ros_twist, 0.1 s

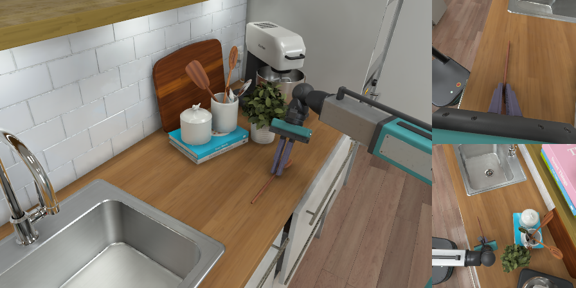R 662 202 17, -23 46 -86, 89 45 0, 10. Camera 7 829 692, 72 -43 -55, -49 -87 3

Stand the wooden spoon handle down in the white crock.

twist: {linear: {x: 0.003, y: 0.016, z: 0.059}, angular: {x: 0.05, y: -0.17, z: 0.04}}
gripper: {position: 0.000}
